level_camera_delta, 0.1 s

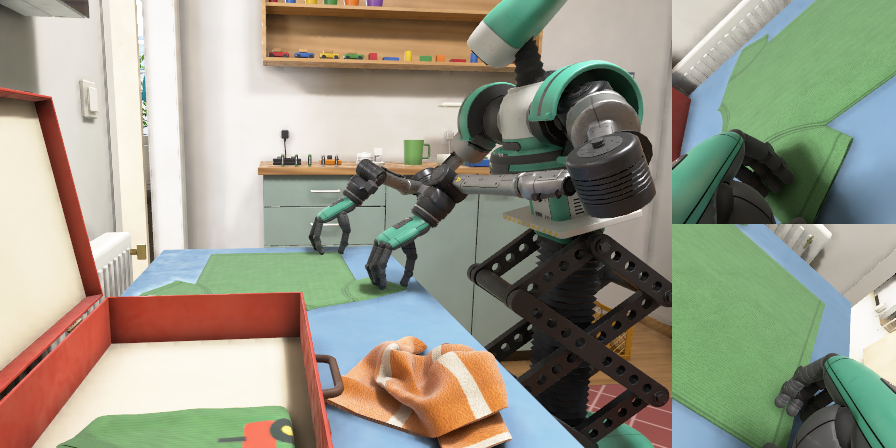R -10 287 1312, 0 100 0, -99 0 -12, 34, tips 15 22 124, 21 71 125, 4 71 125, -12 72 122, -28 74 109. L 115 284 1009, 0 100 0, 99 0 13, 33, tips 15 -23 124, 21 -71 125, 4 -71 126, -12 -72 122, -28 -74 109. Base. Camera 304, 0 17 99, 100 -1 0

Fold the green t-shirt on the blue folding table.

R500505500500500500501t500500500i500500500m500500500r500501500l500500500 L500504500500500500501t500500500i500500500m500500500r500499500l500500500 B500500500
